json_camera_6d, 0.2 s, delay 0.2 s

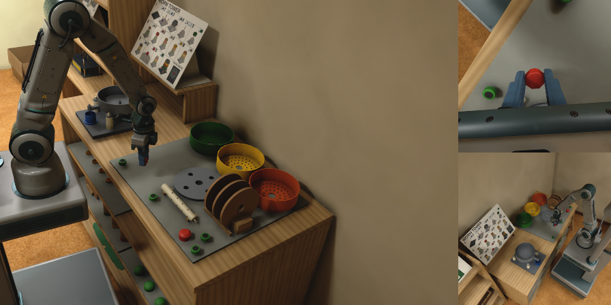R -297 25 1404, -10 82 56, 15 -55 82, 25. Camera 942, 11 -82 -57
{"arm": {"position": [-0.297, 0.025, 1.404], "rotation": [-0.984, -0.169, 0.065, 0.148, -0.548, 0.823], "gripper": 0.025}}

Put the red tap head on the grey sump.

{"arm": {"position": [-0.357, -0.037, 1.461], "rotation": [-0.953, 0.083, -0.293, -0.286, -0.575, 0.766], "gripper": 0.013}}
